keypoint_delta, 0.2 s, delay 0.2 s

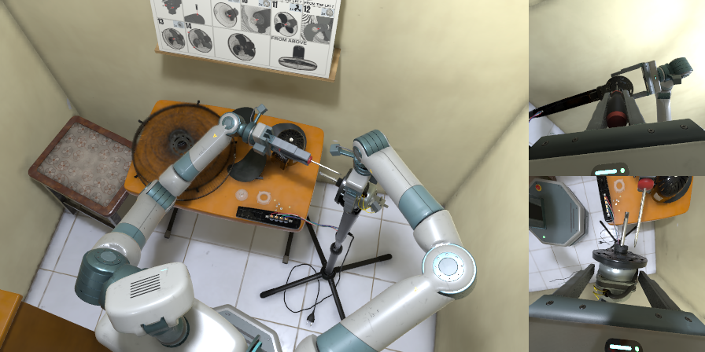R 230 1275 563, 2 100 -1, 51 0 86, 103. L 87 1276 676, 87 -3 -49, -10 -99 -13, 30. Base. Camera 2259, -3 90 44, 100 3 0

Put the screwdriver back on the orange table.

R487416498520501506488501492 L431499530501517498497498495 B500500500
